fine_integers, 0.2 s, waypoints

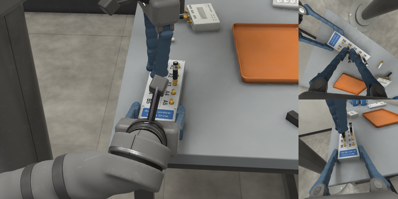R 404 -22 24, -28 86 -42, 95 31 0, 69. L 375 36 84, 0 0 -100, -71 71 0, 8. Camera 694 -627 604, -35 69 -63, 90 45 -1
40366,-2173,2380,-12336,-16989,-7837,6892,37488,3607,8415,11983,-29010,37,825

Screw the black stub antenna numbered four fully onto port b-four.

40375,-2191,2372,-12325,-16998,-7840,5907,37486,3606,8416,2559,-31308,-25,11
